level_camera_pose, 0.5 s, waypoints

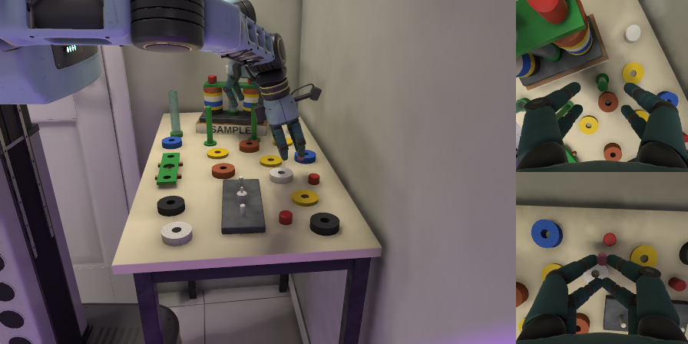R 74 351 819, 27 96 4, 15 0 -99, 10, tips 19 -12 130, 19 13 130, -19 6 128, -19 -6 128. L -21 304 1050, 12 97 23, 89 0 -45, 58, tips 19 37 131, 19 -37 131, -19 -37 131, -19 37 131. Base. Camera 424, 0 44 90, 100 0 0
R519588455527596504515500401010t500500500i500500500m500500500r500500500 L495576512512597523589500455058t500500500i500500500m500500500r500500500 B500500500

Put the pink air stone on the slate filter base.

R494584432526597502508500400000t500514493i500478489m500486492r500514492 L495576512512597523589500455059
